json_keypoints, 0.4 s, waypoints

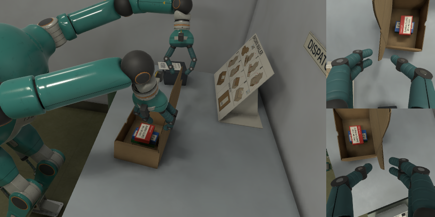R 646 -160 1038, 19 42 -89, 98 -11 16, 34, tips 0 -26 145, 12 25 147, -12 25 147. L 651 168 1036, 19 -42 -89, -98 -9 -16, 37, tips 0 29 145, 12 -24 146, -12 -25 146. Base. Camera 746 -787 1537, -12 81 -58, 97 23 12
{"right": {"points": [623.6, -210.5, 1144.5, 619.8, -157.1, 1033.8, 672.4, -162.9, 1042.2], "thumb": [0.0, -25.8, 145.1], "index": [11.5, 24.6, 146.7], "middle": [-11.5, 25.1, 146.8]}, "left": {"points": [629.1, 218.5, 1142.4, 623.4, 165.8, 1031.0, 679.3, 170.9, 1040.3], "thumb": [0.0, 29.4, 145.0], "index": [11.5, -24.1, 146.3], "middle": [-11.5, -24.9, 146.1]}, "base": [0.0, 0.0, 0.000]}

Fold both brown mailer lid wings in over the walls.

{"right": {"points": [626.6, -209.3, 1142.6, 622.8, -156.6, 1031.4, 675.9, -161.4, 1040.5], "thumb": [0.0, -26.1, 145.2], "index": [11.5, 24.7, 146.8], "middle": [-11.5, 25.5, 146.9]}, "left": {"points": [628.6, 218.9, 1142.4, 624.9, 166.1, 1031.5, 677.4, 170.9, 1040.3], "thumb": [0.0, 26.3, 145.1], "index": [11.5, -25.0, 146.3], "middle": [-11.5, -25.0, 146.5]}, "base": [0.1, -0.2, 0.000]}
